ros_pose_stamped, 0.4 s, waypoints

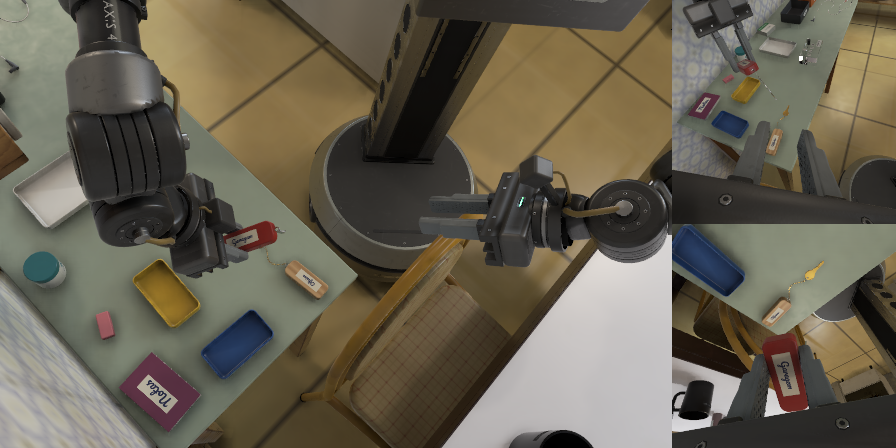R 498 -441 218, -11 44 -89, -97 -23 1, 29. L 492 -193 314, -26 -77 -58, -84 47 -25, 28. Camera 742 -393 900, -37 12 -92, 2 99 12
right_pose: {position: {x: 0.4985, y: -0.4409, z: 0.2180}, orientation: {x: -0.761, y: 0.605, z: 0.187, w: 0.141}}
right_gripper: {position: 0.0294}
left_pose: {position: {x: 0.4916, y: -0.1927, z: 0.3144}, orientation: {x: 0.399, y: -0.795, z: 0.322, w: 0.325}}
left_gripper: {position: 0.0284}

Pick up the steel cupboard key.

right_pose: {position: {x: 0.5197, y: -0.3912, z: 0.2880}, orientation: {x: -0.755, y: 0.585, z: 0.235, w: 0.181}}
right_gripper: {position: 0.0001}
left_pose: {position: {x: 0.5060, y: -0.2229, z: 0.2994}, orientation: {x: 0.495, y: -0.658, z: 0.402, w: 0.400}}
